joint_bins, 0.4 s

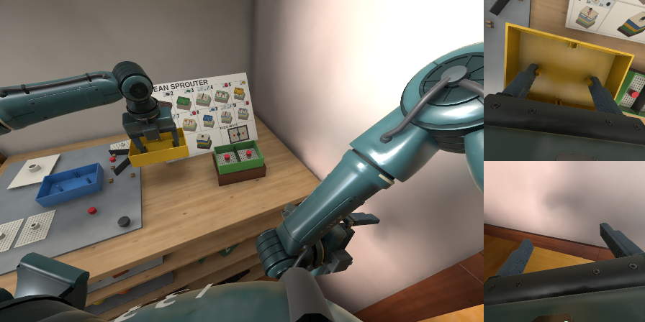R joints 108 -13 -139 118 -92 106 -101, 352 -170 93, 48 -82 -33, 38 -15 91, 110. L joints 99 68 -96 106 80 -88 74, 471 371 152, 19 15 -97, 58 -81 -1, 85. Torso joints 355. Base. Camera 110 22 489, 72 19 -67, 26 -97 0

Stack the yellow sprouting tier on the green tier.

128 128 128 128 128 128 128 255 126 70 127 99 132 129 153 182 128 128 128 128
